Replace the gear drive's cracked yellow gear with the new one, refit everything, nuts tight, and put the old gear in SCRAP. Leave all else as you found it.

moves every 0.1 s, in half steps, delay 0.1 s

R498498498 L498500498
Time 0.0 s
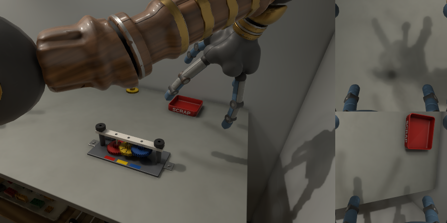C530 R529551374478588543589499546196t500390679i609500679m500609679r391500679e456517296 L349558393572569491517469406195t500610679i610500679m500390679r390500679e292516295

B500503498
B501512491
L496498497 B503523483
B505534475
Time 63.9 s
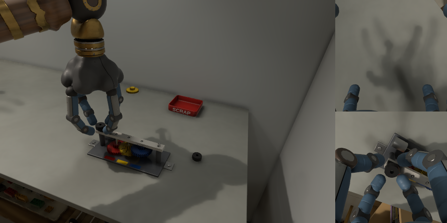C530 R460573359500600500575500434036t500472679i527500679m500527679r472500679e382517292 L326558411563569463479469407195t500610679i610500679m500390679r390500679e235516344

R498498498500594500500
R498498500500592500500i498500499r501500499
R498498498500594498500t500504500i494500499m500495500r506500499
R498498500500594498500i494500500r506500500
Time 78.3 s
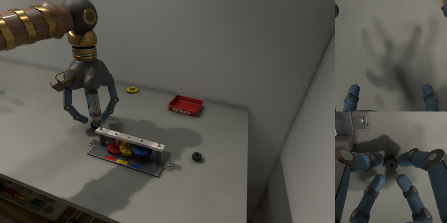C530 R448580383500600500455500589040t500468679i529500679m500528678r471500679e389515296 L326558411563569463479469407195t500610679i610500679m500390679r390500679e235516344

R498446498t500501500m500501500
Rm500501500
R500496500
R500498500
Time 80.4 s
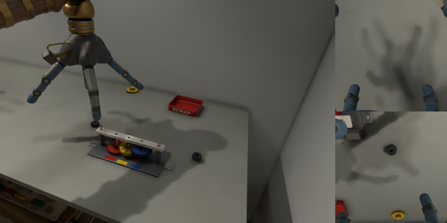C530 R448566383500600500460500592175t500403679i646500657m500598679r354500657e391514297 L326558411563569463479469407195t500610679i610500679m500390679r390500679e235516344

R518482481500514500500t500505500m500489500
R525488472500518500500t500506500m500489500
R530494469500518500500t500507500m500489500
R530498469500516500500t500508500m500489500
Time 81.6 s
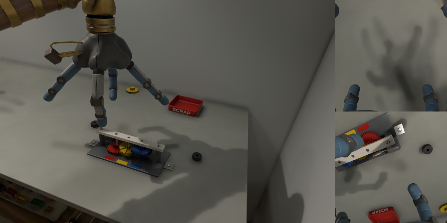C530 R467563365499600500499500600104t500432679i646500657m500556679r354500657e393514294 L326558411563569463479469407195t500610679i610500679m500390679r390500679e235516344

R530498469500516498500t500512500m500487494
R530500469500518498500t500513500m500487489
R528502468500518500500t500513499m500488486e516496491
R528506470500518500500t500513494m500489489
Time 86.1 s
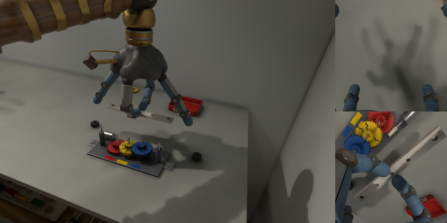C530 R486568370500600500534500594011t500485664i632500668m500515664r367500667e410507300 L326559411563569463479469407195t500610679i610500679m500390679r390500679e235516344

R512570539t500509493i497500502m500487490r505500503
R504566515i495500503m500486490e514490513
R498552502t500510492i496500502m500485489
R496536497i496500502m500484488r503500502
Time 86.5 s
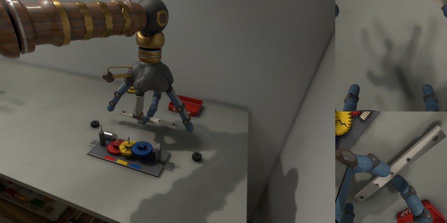C530 R490582380499600499533501594011t500485664i629500670m500515664r372500671e417502307 L326558412563569463479469407195t500610679i610500679m500390679r390500679e236516344

R496524497t500511492i496500502r504500502
R498516498t500511491i496500502m500483487r505500502
R498508498
Rt500512490i497500502m500481485r503500502
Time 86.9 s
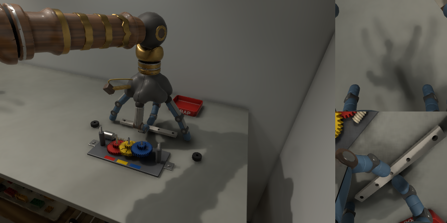C530 R490589380499600500533500594011t500485664i624500673m500515664r376500673e417502307 L326558411563569463479469407195t500610679i610500679m500390679r390500679e235516344

Rt500513490i496500502r503500502
Rt500513489i496500502m500480484r504500503
Rt500511491m500483487r504500502
Rt500504497i501500500m500493496r501500500
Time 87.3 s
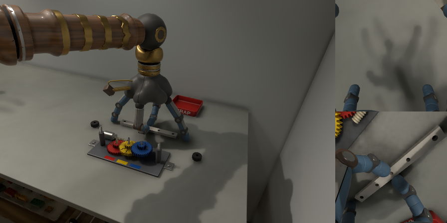C530 R490589380500600500533500594011t500485664i620500675m500515664r378500674e416502307 L326558411563569463479469407195t500610679i610500679m500390679r390500679e235516344

R498500500t500499500i502500499m500501500r499500499
hold
Rt500497500m500502500
Rt500497500m500503500
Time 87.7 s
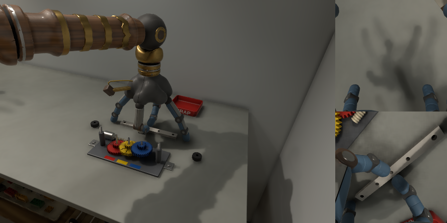C530 R490589380500600500533500594012t500484664i622500674m500516664r378499674e416502307 L326558411563569463479469407195t500610679i610500679m500390679r390500679e235516344

Rt500495500i503500498m500506500r497500499
Rt500492500i511500494m500510500r489500494
R496496497i516500490r485501490
R496478499i515500490m500505499r481501486
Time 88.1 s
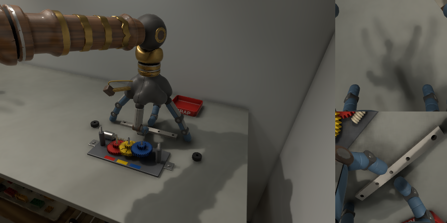C530 R490589380500600500533500594026t500477664i628500670m500523663r371500670e416502307 L326558411563569463479469407195t500610679i610500679m500390679r390500679e235516344

R498456498t500499499i513500490
R499432494i509500493
R498418486i506500495
R496422465498490500500
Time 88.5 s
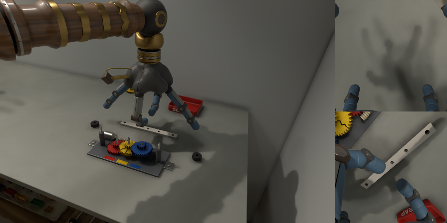C530 R490578379500600501533499594032t500475663i643500659m500526662r355500658e415503306 L326558411563569463479469407195t500610679i610500679m500390679r390500679e235516344

R496436442498478500500i502500499
R493462424500470502500
R493486412500464502500
R494502408498462500500
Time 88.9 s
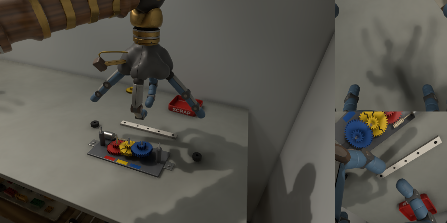C530 R489567366500600501516499599032t500475663i646500657m500526662r355500658e411507299 L326558411563569463479469407195t500610679i610500679m500390679r390500679e235516344

R495512414498462500500
R495528436498472502500
R494540464498484502500
R496530485498492500500
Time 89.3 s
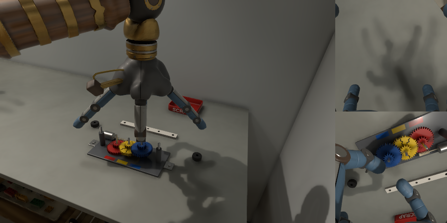C530 R488572350500600501492499600032t500475663i646500658m500526662r355500658e403511291 L326558411563569463479469407195t500610679i610500679m500390679r390500679e235516344

hold
hold
hold
R498510498e505498495
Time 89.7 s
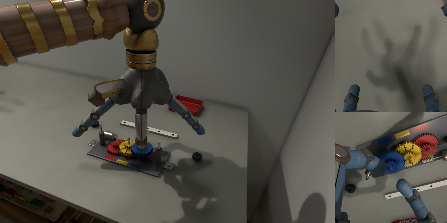C530 R488575349500600500490500599032t500475663i646500658m500526662r355500658e402512290 L326558411563569463479469407195t500610679i610500679m500390679r390500679e235516344

R498522500
R498528500
R498526500
R498514500
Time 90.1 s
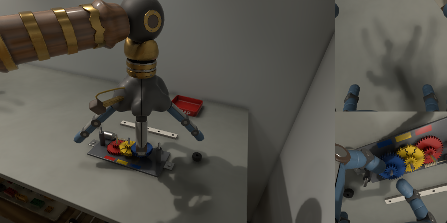C530 R488581349500600500490500599032t500475663i646500658m500526662r355500658e402512290 L326558411563569463479469407195t500610679i610500679m500390679r390500679e235516344

hold
hold
Rt500505500m500496500
hold
Rt500505500m500495500
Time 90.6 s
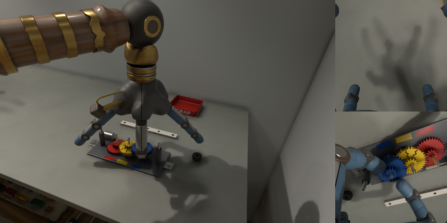C530 R488581349500600500490500599030t500476663i646500658m500525662r355500658e402512290 L326558411563569463479469407195t500610679i610500679m500390679r390500679e235516344

Rt500505500m500495500
Rt500505500m500495500
Rt500505500m500495500
Rt500505500m500495500
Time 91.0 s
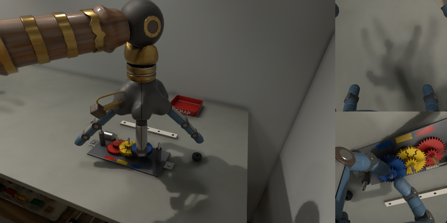C530 R488581349500600500490500599017t500483663i646500658m500519663r355500658e402512290 L326558411563569463479469407195t500610679i610500679m500390679r390500679e235516344

Rt500505500m500495500
Rt500501500m500499500
Rt500505496i498500502m500492494r502500502
Rt500509491i494500505m500485487r508500506
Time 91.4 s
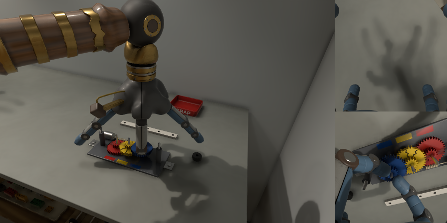C530 R488581349500600500490500599012t500486664i646500658m500517664r355500658e402512290 L326558411563569463479469407195t500610679i610500679m500390679r390500679e235516344

Rt500513489i492500506m500480484
Ri492500506r508500506
Ri492500506r508500506
Ri492500506r508500505
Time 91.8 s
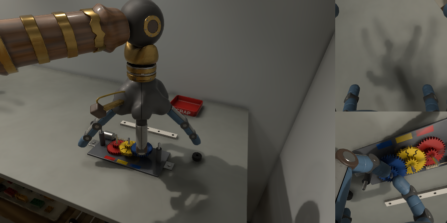C530 R488581349500600500490500599012t500485663i638500664m501517663r362500664e402512290 L326558411563569463479469407195t500610679i610500679m500390679r390500679e235516344

Ri492500505r508500505
Ri492500505m498480484r508500505
R496492499i492500505r508500505
R496478499i492500505r508500504
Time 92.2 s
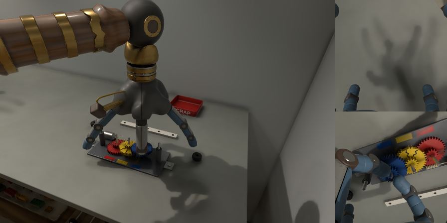C530 R488581349500600500490500599012t500485663i628500671m501517663r373500671e402512290 L326558411563569463479469407195t500610679i610500679m500390679r390500679e235516344

R498462500i492500504r509500504
R498450500r508499504
R495448481
R492454452i496500502
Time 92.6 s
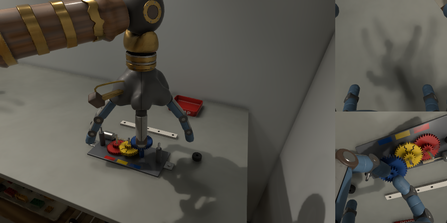C530 R488574349500600500490500599012t500485663i619500676m501517663r382500675e402512290 L326558411563569463479469407195t500610679i610500679m500390679r390500679e235516344

R493470426
R493490413
R490518417
R491548434
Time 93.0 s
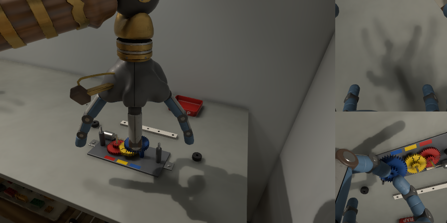C530 R487568333500600500490500599012t500485663i616500677m501517663r385500677e393515285 L326558411563569463479469407195t500610679i610500679m500390679r390500679e235516344

R495562457
R498562479
R497550491
R496536497
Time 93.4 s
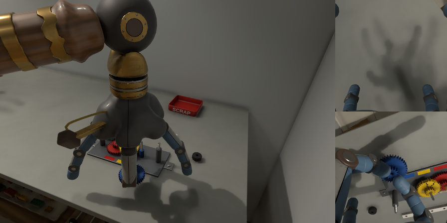C530 R486580325499600500490500599012t500485663i615500677m501517663r385500677e390516285 L326558411563569463479469407195t500610679i610500679m500390679r390500679e235516344

R496524497
R496518497
R498510500
hold
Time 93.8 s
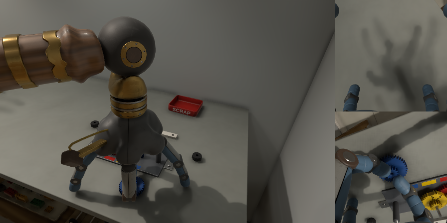C530 R486587324500600500490500599012t500485663i615500677m501517663r385500677e389516285 L326558411563569463479469407195t500610679i610500679m500390679r390500679e235516344

hold
hold
Rt500507495m498489493
R498500498t500499500m500499500
Rm500501500
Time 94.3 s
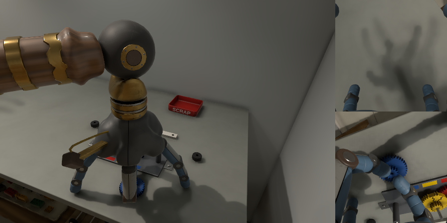C530 R486587325500600500490500599012t500485663i615500677m501517663r385500677e389516285 L326558411563569463479469407195t500610679i610500679m500390679r390500679e235516344

Rt500498500m500502500
Rt500497500m500503500
Rt500493500i513500493m500507500r487500494
Rt500491500i517500491m500508500r480500489
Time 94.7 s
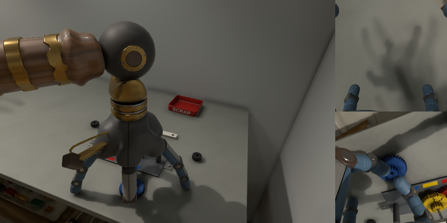C530 R486588324500600500490500599016t500483663i616500677m501518663r385500677e389516285 L326558411563569463479469407195t500610679i610500679m500390679r390500679e235516344

R498496500i521500487r476500485
R496482499i516500489m499504500r485500489
R496462501i514500490r488500491
R497432508i509500493r493500494
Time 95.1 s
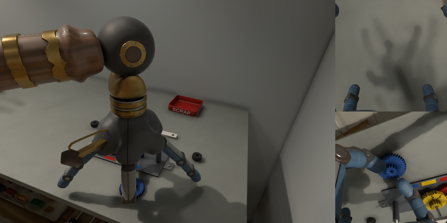C530 R486584325500600500490500599032t500474664i640500663m500526663r359500662e389516285 L326558411563569463479469407195t500610679i610500679m500390679r390500679e235516344

R495412519i506500495
R487422549r499500499e524494502
R480446578r495500496
R478476594r495500496
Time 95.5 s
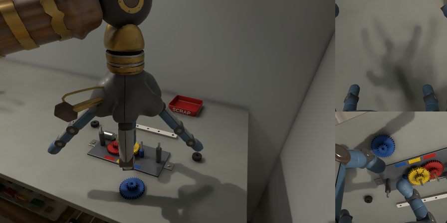C530 R484569332500600500490500599032t500474663i645500658m500526663r358500661e391515285 L326558411563569463479469407195t500610679i610500679m500390679r390500679e235516344

R475500597
R479526574
R489540543
R493530517
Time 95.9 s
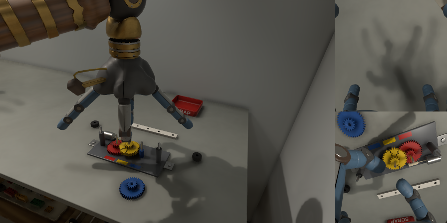C530 R480572351500600499490501599032t500474663i646500658m500526663r355500659e396514289 L326559412563569463479469407195t500610679i610500679m500390679r390500679e235516344

hold
hold
hold
R498510500
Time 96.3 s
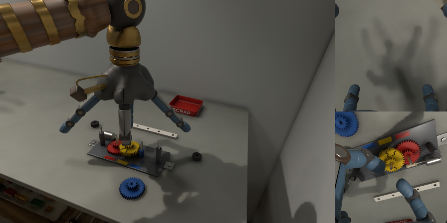C530 R480574352500600500490500599032t500474663i646500658m500526663r355500659e396514290 L326558411563569463479469407195t500610679i610500679m500390679r390500679e235516344

R500522500
R500528500
R498526500
R498524500
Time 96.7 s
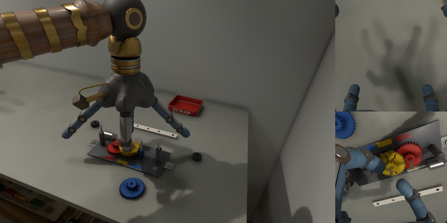C530 R480580352500600500490500599032t500474663i646500658m500526663r355500659e396514290 L326558411563569463479469407195t500610679i610500679m500390679r390500679e235516344

R496524497
R498514500
hold
hold
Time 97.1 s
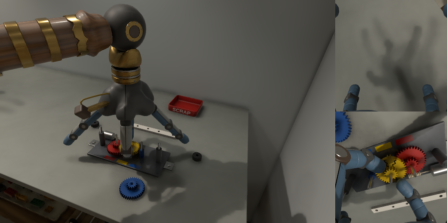C530 R480584352500600500490500599032t500474663i646500658m500526663r355500659e396514290 L326558411563569463479469407195t500610679i610500679m500390679r390500679e235516344

Rt500504500m500497500
Rt500506500m500495500
Rm500495500
Rt500506499m500494499
Rt500506499m500494499
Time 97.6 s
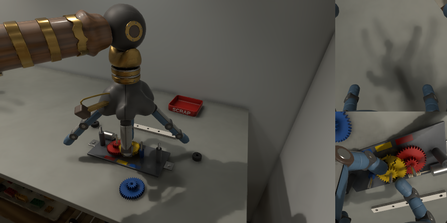C530 R480584352500600500490500599023t500480663i646500658m500522663r355500659e396514290 L326558411563569463479469407195t500610679i610500679m500390679r390500679e235516344

Rt500505500m500495500
Rt500502500m500495500
Rt500499500m500495500
Rt500503498m500496497r499500499
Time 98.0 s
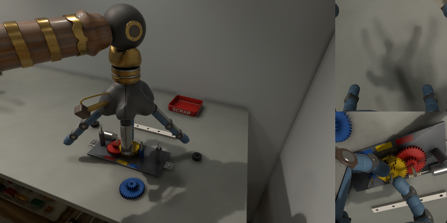C530 R480584352500600500490500599013t500484664i646500658m500517663r355500659e396514290 L326558411563569463479469407195t500610679i610500679m500390679r390500679e235516344

Rt500505497i496500503m500496496r501500501
Rt500506496i495500505m500496496r502500502
Rt500505497i494500505r502500502
Ri495500504m500495497r502500502
